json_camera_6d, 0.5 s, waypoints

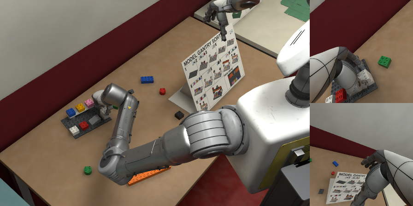R 223 -280 1369, -6 67 74, -37 -70 61, 104, tips 9 -10 133, 25 112 135, 7 113 135, -11 113 131. L -227 30 1655, -5 66 75, 63 60 -49, 25, tips 15 -30 134, 26 -71 135, 6 -71 135, -11 -46 60. Base. Camera 1306, 7 -67 -74
{"right": {"position": [0.223, -0.280, 1.369], "rotation": [-0.926, 0.234, -0.295, -0.371, -0.701, 0.609], "gripper": 0.104, "thumb": [0.009, -0.010, 0.133], "index": [0.025, 0.112, 0.135], "middle": [0.007, 0.113, 0.135], "ring": [-0.011, 0.113, 0.131]}, "left": {"position": [-0.227, 0.030, 1.655], "rotation": [0.775, -0.444, 0.449, 0.630, 0.601, -0.492], "gripper": 0.025, "thumb": [0.015, -0.030, 0.134], "index": [0.026, -0.071, 0.135], "middle": [0.006, -0.071, 0.135], "ring": [-0.011, -0.046, 0.060]}, "base": [0.000, 0.000, 0.000]}

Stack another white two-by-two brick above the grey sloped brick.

{"right": {"position": [0.223, -0.280, 1.369], "rotation": [-0.926, 0.233, -0.296, -0.371, -0.701, 0.609], "gripper": 0.104, "thumb": [0.009, -0.010, 0.133], "index": [0.025, 0.112, 0.135], "middle": [0.007, 0.113, 0.135], "ring": [-0.011, 0.113, 0.131]}, "left": {"position": [-0.227, 0.033, 1.654], "rotation": [0.775, -0.444, 0.449, 0.630, 0.602, -0.492], "gripper": 0.010, "thumb": [0.017, -0.070, 0.116], "index": [0.023, -0.050, 0.127], "middle": [0.006, -0.052, 0.126], "ring": [-0.011, -0.045, 0.061]}, "base": [0.000, 0.000, 0.000]}
